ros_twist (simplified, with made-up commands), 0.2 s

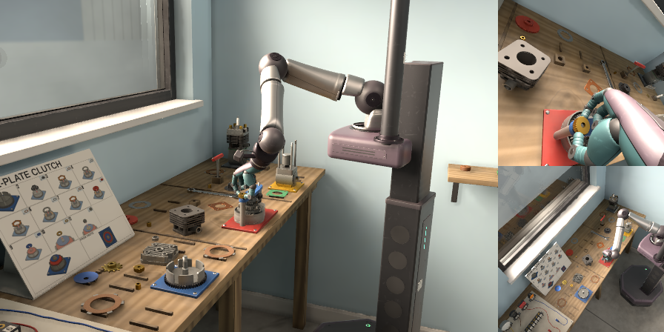R 323 375 100, 0 2 -100, 95 -30 -1, 12, tips 18 28 106, 18 64 108, 6 45 62, -11 43 56, -22 41 51. Base. Camera -559 1616 618, 55 -79 -26, -82 -57 1

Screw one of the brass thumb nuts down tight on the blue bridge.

twist: {linear: {x: -0.007, y: 0.003, z: 0.000}, angular: {x: -0.01, y: -0.02, z: -2.15}}
gripper: {position: 0.000}
thumb: {thumb_x: 0.000, thumb_y: 0.000, thumb_z: 0.000}
index: {index_x: 0.000, index_y: 0.000, index_z: 0.000}
middle: {middle_x: 0.000, middle_y: 0.000, middle_z: 0.000}
ring: {ring_x: 0.000, ring_y: 0.000, ring_z: 0.000}
little: {little_x: 0.000, little_y: 0.000, little_z: 0.000}
cmd_vel: {linear: {x: 0.000, y: 0.000}, angular: {z: 0.00}}
